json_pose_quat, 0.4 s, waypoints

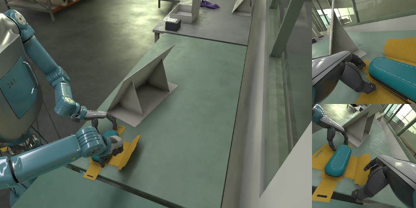R 524 -254 100, -13 0 -99, 64 77 -9, 49, tips 15 3 124, 15 90 125, 7 44 75. L 469 -53 18, 35 -33 -88, -76 -64 -7, 63, tips 18 -9 125, 21 -88 126, 4 -87 124. Base. Camera 672 -751 799, 3 75 -66, 100 -3 1
{"right": {"position": [0.524, -0.254, 0.100], "rotation": [0.062, -0.341, -0.938, 0.023], "gripper": 0.049, "thumb": [0.015, 0.003, 0.124], "index": [0.015, 0.090, 0.125], "middle": [0.007, 0.044, 0.075]}, "left": {"position": [0.469, -0.053, 0.018], "rotation": [0.074, 0.875, -0.415, 0.237], "gripper": 0.063, "thumb": [0.018, -0.009, 0.125], "index": [0.021, -0.088, 0.126], "middle": [0.004, -0.087, 0.124]}, "base": [0.000, 0.000, 0.000]}

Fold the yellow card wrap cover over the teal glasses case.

{"right": {"position": [0.582, -0.277, 0.070], "rotation": [0.052, -0.353, -0.933, 0.037], "thumb": [0.016, 0.003, 0.125], "index": [0.015, 0.091, 0.125]}, "left": {"position": [0.468, -0.053, 0.010], "rotation": [0.071, 0.877, -0.415, 0.233], "gripper": 0.068, "thumb": [0.015, -0.006, 0.125], "middle": [0.004, -0.089, 0.125]}}
